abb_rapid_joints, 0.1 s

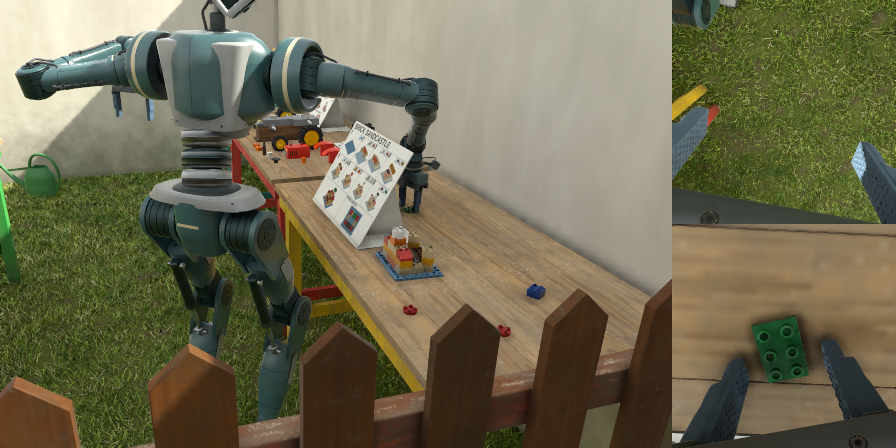R joints 75 57 -113 76 -90 53 54, 458 -412 18, 1 1 -100, -56 -83 -1, 56. L joints 108 120 -95 139 92 -104 19, 199 432 283, 0 0 -100, -1 100 0, 110. Torso joints 407. Base. Camera -1258 -817 653, 87 33 -37, 36 -93 2
T_ROB_R: MoveAbsJ [74.6,57.1,-113.0,75.9,-89.6,52.6,54.4], vmax, fine, tool0;
T_ROB_R: g_MoveTo 56.4;
T_ROB_L: MoveAbsJ [108.5,120.3,-95.0,138.6,92.0,-104.4,19.4], vmax, fine, tool0;
T_ROB_L: g_MoveTo 110.0;
Set_torso [407.1];
Set_base [0.0,0.0,0.0];

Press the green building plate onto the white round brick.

T_ROB_R: MoveAbsJ [73.8,56.7,-112.7,74.7,-88.6,52.3,53.1], vmax, fine, tool0;
T_ROB_R: g_MoveTo 16.4;
